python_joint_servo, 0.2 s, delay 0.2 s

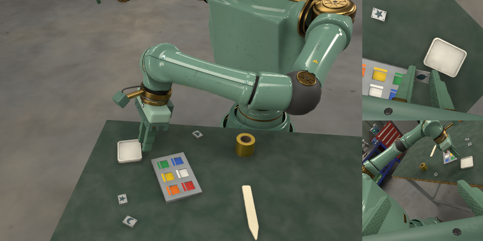R joints 72 62 -20 105 -77 101 -46, 454 -237 1148, 3 92 -40, 92 -19 -36, 110. L joints 94 24 -72 82 -145 109 -2, 633 108 901, 23 -9 -97, -36 -93 0, 24. Torso joints 215. Camera 979 635 1457, -52 -59 -62, -74 67 -1
right.servo_j([1.263, 1.091, -0.349, 1.833, -1.337, 1.771, -0.807])
right.gripper.move(0.110)
left.servo_j([1.638, 0.417, -1.265, 1.427, -2.524, 1.907, -0.029])
left.gripper.move(0.024)
torso.move(0.215)

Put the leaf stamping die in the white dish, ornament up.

left.servo_j([1.641, 0.266, -1.315, 1.268, -2.523, 1.820, 0.057])
left.gripper.move(0.019)
